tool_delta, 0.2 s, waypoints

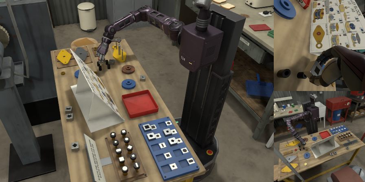R -226 933 1413, -31 95 6, -18 0 -98, 30, tips 12 14 105, 21 57 106, 6 57 105, -8 34 48, -18 34 44. Base. Camera 1843, 0 65 76, 100 -1 0

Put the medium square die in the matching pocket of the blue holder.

R539531488498501493485t502525494i498488497m499489496r500500499l500499500 B500500500
